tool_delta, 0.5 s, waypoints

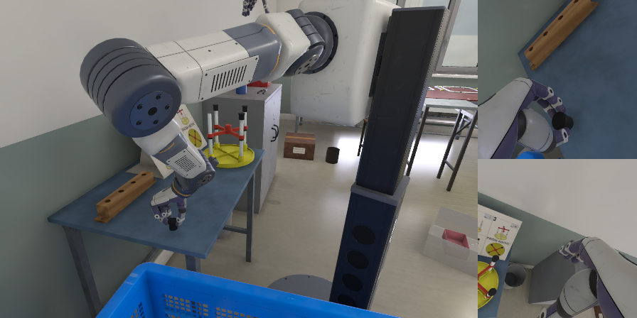R 70 -100 1303, 0 100 0, -78 0 63, 96, tips 15 -12 123, 21 106 124, 4 106 125, -13 107 122, -28 104 102. L -184 481 642, 0 100 -1, 89 0 -45, 20, tips 16 -29 124, 24 -65 125, 6 -65 125, -9 -40 59, -21 -40 53. Base. Camera 1273, 0 41 91, 100 -1 0

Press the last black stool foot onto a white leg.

R500500500 L499500494500500500483t502472489i498513495m500514494r499500498l500499498 B500500500
